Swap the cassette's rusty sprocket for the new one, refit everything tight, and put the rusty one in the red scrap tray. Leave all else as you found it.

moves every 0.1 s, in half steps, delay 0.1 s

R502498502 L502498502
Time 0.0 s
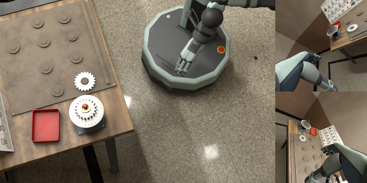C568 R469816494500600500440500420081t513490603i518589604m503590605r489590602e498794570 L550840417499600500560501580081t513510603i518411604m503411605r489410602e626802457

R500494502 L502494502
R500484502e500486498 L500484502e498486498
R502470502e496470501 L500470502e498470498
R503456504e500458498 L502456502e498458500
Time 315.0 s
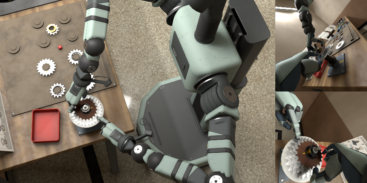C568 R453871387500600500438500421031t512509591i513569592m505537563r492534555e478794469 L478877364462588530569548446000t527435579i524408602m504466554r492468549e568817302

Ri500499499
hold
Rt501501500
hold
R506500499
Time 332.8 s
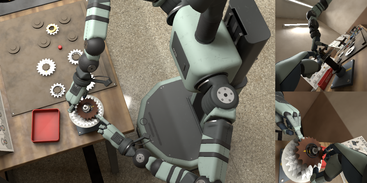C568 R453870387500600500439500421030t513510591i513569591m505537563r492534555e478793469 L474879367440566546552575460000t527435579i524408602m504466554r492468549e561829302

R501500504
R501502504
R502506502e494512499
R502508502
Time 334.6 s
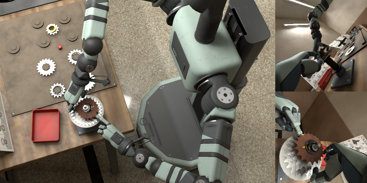C568 R451872388500600500439500421030t513510591i513569591m505537563r492534555e477795470 L474880367441566546552575460000t527435579i524408602m504466554r492468549e561830302

R510464496
R517468491
R524478486
R527486481
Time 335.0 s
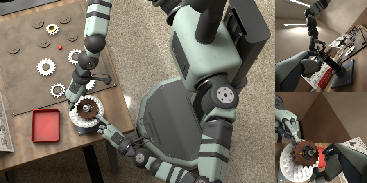C568 R454864386500600500439500421030t513510591i513569591m505537563r492534555e480791469 L474879367441566546552575460000t527435579i524408602m504466554r492468549e561830302

R529490481
R529492481
R517494491
R506496499
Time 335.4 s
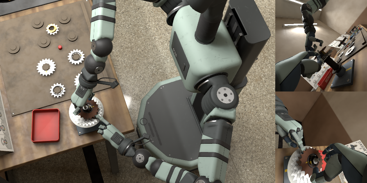C568 R459863382500600500439500421030t513510591i513569591m505537563r492534555e482789465 L474879367440566546552575460000t527435579i524408602m504466554r492468549e561830302

hold
hold
R508494501498500500500
R516490499494500499500
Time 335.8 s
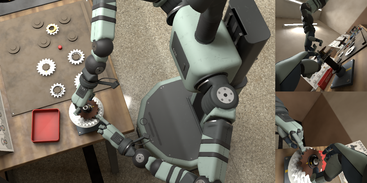C568 R460862381500600499439500421030t513510591i513569591m505537563r492534555e482789465 L474880367441566546552575460000t527435579i524408602m504466554r492468549e561830302

R518488499494500499500
R516488499494500499500
R510492500
hold
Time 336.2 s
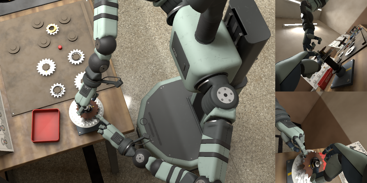C568 R463860381501600495439497421030t513510591i513569591m505537563r492534555e482788467 L474879367441566546552575460000t527435579i524408602m504466554r492468549e561830302

hold
hold
Rt500496503i500505502m500501503r500500501
Rt501486509i501519505m499509519r499500511
Rt501474508i502531502m498539534r498521536
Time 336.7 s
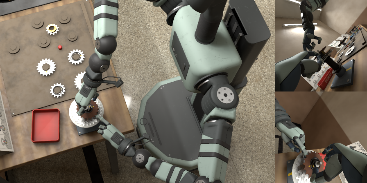C568 R463860381501600495439497421034t513508592i513572593m505537564r492533556e482788467 L474879367441566546552575460000t527435579i524408602m504466554r492468549e561830302

Rt500467499i504530498m498566526r497553540
Rt499472491i504520495m499565509r499576519
Rt498483490m500541494
Rt499494494i502506497
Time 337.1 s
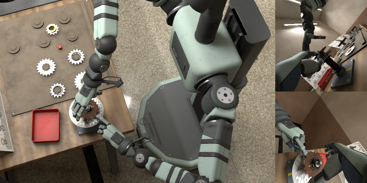C568 R463860381501600495439497421081t513473594i516605592m503602595r489593597e482788467 L474879367441566546552575460000t527435579i524408602m504466554r492468549e561830302

Ri501504498r500509494
Rt500501501i501501500m500498502r500498502
R501502504t500505504i500496504m500494505r500493506
R501506504t500508506i500492506m500491507r500490508
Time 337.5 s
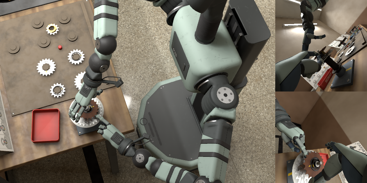C568 R463861381501600495439497421081t512471592i518608591m503607593r490607591e482788467 L474879367441566546552575460000t527435579i524408602m504466554r492468549e561830302

R502508502t500511507i500490508m500490508r500489508
R502506502t500509506i500491506m500495504r500495504
Ri500495503m500495503r500496503
R501500504t500503502i500497502m500498501
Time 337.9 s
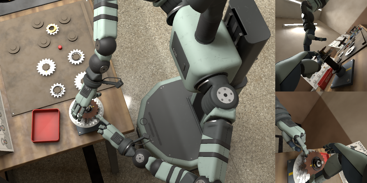C568 R463862381501600495439497421081t512482599i518598599m503599600r490598598e482789467 L474880367441566546552575460000t527435579i524408602m504466554r492468549e561830302

Rt500497498i500497501m500497501
Rt500494496i500500501m500499501
R502498502t500498499i500498501m500499501
Rt500503502i500501500m500501500
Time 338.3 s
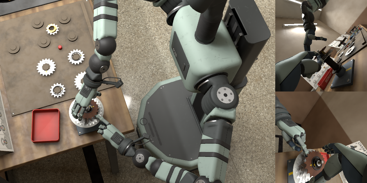C568 R463862381501600495439497421081t512479597i518597600m503597601r490596599e482789467 L474879367441566546552575460000t527435579i524408602m504466554r492468549e561830302

Ri500497500m500499500
Rt500501500i500499500
Rt500501500i501500500
Rt500503501i500499501m500499500
Rt500499500i500502499m500501500
Rt501500500i500501500
Rt500504502i500499501m500499501
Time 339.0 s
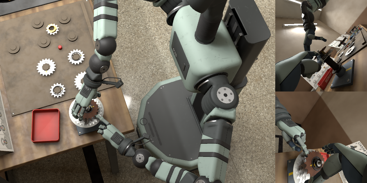C568 R463862381501600495439497421081t513483600i518596600m503597602r490596599e482789467 L474879367441566546552575460000t527435579i524408602m504466554r492468549e561830302

R500502502t500501500i500500501m501500500r500500499
R500508502i500499500m500499500
R503514504e489516498
R503518504
R501516504
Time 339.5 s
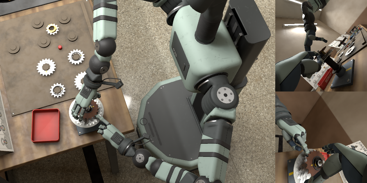C568 R463865381501600495439497421081t513484600i518595601m503595602r490596598e480791466 L474879367441566546552575460000t527435579i524408602m504466554r492468549e561830302

R500512502
R502508502r500500501
hold
hold
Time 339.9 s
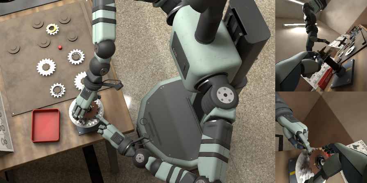C568 R463867381501600495439497421081t513484600i518595601m503595602r490597599e480792466 L474880367441566546552575460000t527435579i524408602m504466554r492468549e561830302

Ri500501499r500498501
Rt500503502i500498502m500497502r500495502
Rt500504503i500497502m500496503r500493503
Rm500496503
Rt500505502i500494503m500495502r500495501
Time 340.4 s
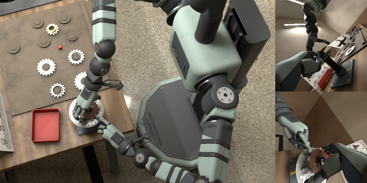C568 R463867381501600495439497421081t512486602i518593602m503593604r490591601e480792466 L474879367441566546552575460000t527435579i524408602m504466554r492468549e561830302

Rt500506502m500494501r500496500
Ri500495502m500495500r500495500
Ri500495501m500495500r500495500
Rm500499500r500494500
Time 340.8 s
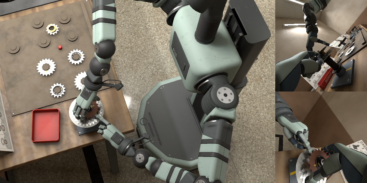C568 R463867381501600495439497421081t513491604i518589604m503587605r490586602e480792466 L474879367441566546552575460000t527435579i524408602m504466554r492468549e561830302

R503500504r499500500
Rt500503500
Rt500506500m500501500r500503500
Rt500506500
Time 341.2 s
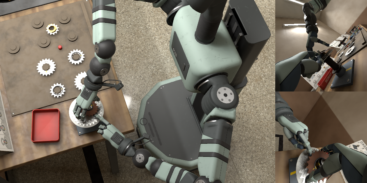C568 R463867381501600495439497421079t513494604i518585605m503586605r489584602e480792466 L474879367441566546552575460000t527435579i524408602m504466554r492468549e561830302

Rt500506500
Rt500506500
Rt500506500
Rt500506500
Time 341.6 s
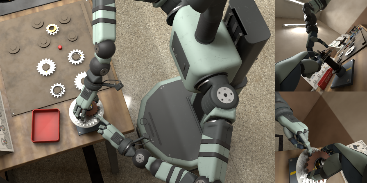C568 R463867381501600495439497421071t513502604i518585605m503587605r490585602e480792466 L474879367441566546552575460000t527435579i524408602m504466554r492468549e561830302

Rt500507500
Rt500507500
Rt500508500
Rt500508500
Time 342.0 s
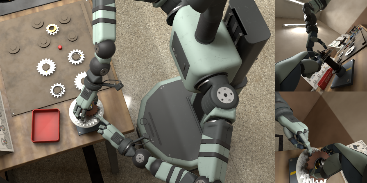C568 R463867381501600495439497421064t513510604i518585605m503587605r490585602e480792466 L474879367441566546552575460000t527435579i524408602m504466554r492468549e561830302

Rt500507500
Rt500506500
Rt500505500
Rt500504500
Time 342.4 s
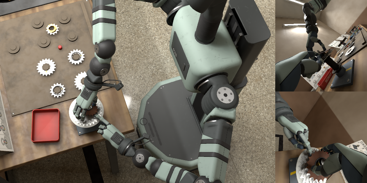C568 R463867381501600495439497421056t513518604i518585605m503587605r490585602e480792466 L474879367441566546552575460000t527435579i524408602m504466554r492468549e561830302

Rt499503500
Rt499503500
hold
Rt500502500
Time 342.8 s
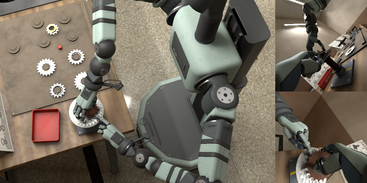C568 R463867381501600495439497421052t513521605i518585605m503587605r490585602e480792466 L474879367441566546552575460000t527435579i524408602m504466554r492468549e561830302

Rt500502500
hold
hold
Rt500502500
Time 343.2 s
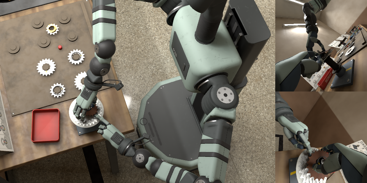C568 R463867381501600495439497421051t512522605i518585605m503587605r490585602e480792466 L474879367441566546552575460000t527435579i524408602m504466554r492468549e561830302

Li500501501
Rt500502500
Rt500503499 Li500500501
Li500499500
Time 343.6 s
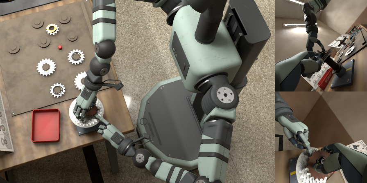C568 R463867381501600495439497421050t513523605i518585605m503587605r490585602e480792466 L474879367441566546552575460000t527435579i524409603m504466554r492468549e561830302

hold
Rt500498500i500498501m500499500r500499500 Li500501500
Rt500502499i500495501m500498500
Li500499499
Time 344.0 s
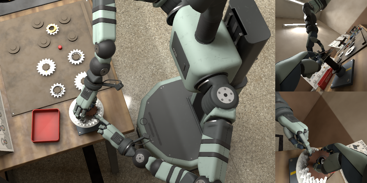C568 R463867381501600495439497421049t513523604i518584605m503586605r490584602e480792466 L474879367441566546552575460000t527435579i524409603m504466554r492468549e561830302

Rr500499500
hold
Rr500498500
hold
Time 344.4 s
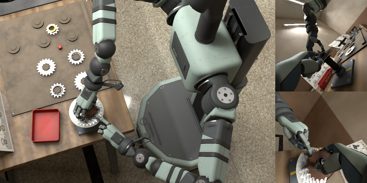C568 R463867381501600495439497421046t513524604i518581606m503585605r490583602e480792466 L474879367441566546552575460000t527435579i524408602m504466554r492468549e561830302

hold
Rr500498500
Li500499500
hold
Rr500498500
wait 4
Li500499499
hold
hold
hold
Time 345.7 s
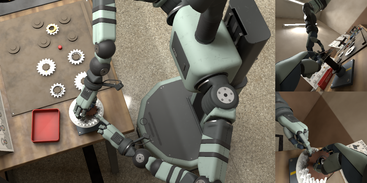C568 R463867381501600495439497421046t513524604i518581606m503585605r490579602e480792466 L474879367441566546552575460000t527435579i524408602m504466554r492468549e561830302

Li500499500
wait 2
Rt500501500
Rt501500500
Rt500499500i500501500m500501500r500501500
Rt500499500
Rt500498500i500502500m500502500r500502500
Ri500502500m500502500r500502500 Li500499500
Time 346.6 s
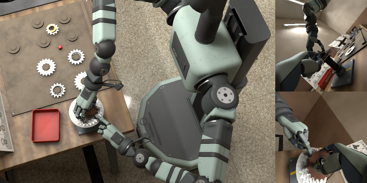C568 R463867381501600495439497421048t513523604i518582606m503586605r490580602e480792466 L474880367441566546552575460000t527435579i524408602m504466554r492468549e561830302

Rt500494500i500505499m500505499r500505500
Rt500485501i500508498m500508498r500507500
Rt500478501i500511496m500510496r500508499
Rt500474500i500511494m500511494r500511497 Li500501500
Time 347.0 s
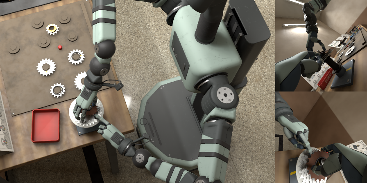C568 R463867381501600495439497421070t513510605i518591604m503594603r490587602e480792466 L474879367441566546552575460000t527435579i524407602m504466554r492468549e561830302

Rt500477497i500511492m500511492r500511495
Rt500485496i500510493m500508494r500509496
Ri500505495m500504497r500504498
Rt500497499i500501499m500500501r500500501
